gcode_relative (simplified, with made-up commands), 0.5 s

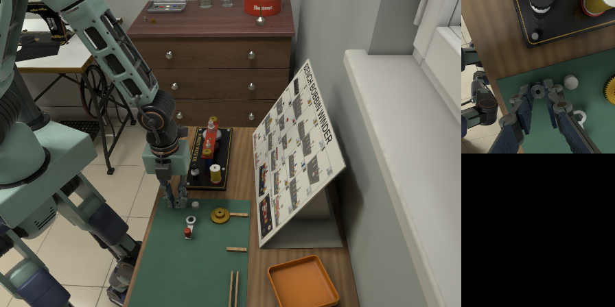R 348 164 828, 0 0 -100, 92 39 0, 18. Base. Camera 766 -279 1512, -37 65 -67, 89 46 -4

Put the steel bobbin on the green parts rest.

G91 G1 X0.2 Y-0.4 Z-1.5 A0.0 B0.0 C0.0 S32.4
